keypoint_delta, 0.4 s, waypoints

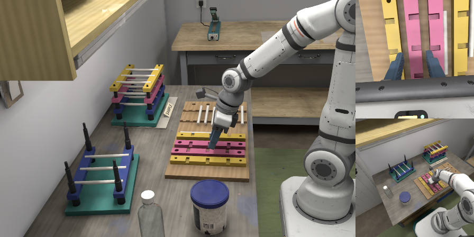R 72 635 981, -33 94 5, 15 0 99, 40. Base. Camera 706, -3 49 87, 100 6 0

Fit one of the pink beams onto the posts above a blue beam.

R487539502501499505499499496 B500500500
